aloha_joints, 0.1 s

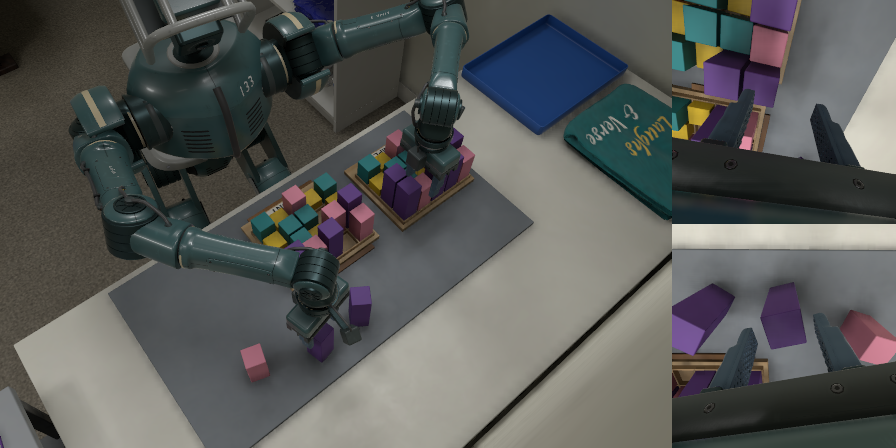R joints 108 7 -106 54 -68 89 -155, 574 -49 130, 1 0 -100, 34 -94 0, 57. L joints 128 56 -113 104 -68 94 -40, 431 283 174, 0 0 -100, 99 11 0, 57. Torso joints 246. Base. Camera 900 -227 1075, -45 29 -85, 53 85 1
[2.235, 0.983, -1.975, 1.807, -1.188, 1.645, -0.695, 0.52, 1.889, 0.122, -1.856, 0.951, -1.178, 1.553, -2.705, 0.52, 0.246, 0.000, 0.000, 0.000]

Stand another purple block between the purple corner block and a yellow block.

[2.236, 0.983, -1.974, 1.808, -1.188, 1.646, -0.694, 0.52, 1.856, 0.128, -1.867, 0.973, -1.197, 1.520, -2.694, 0.52, 0.246, 0.000, 0.000, 0.000]
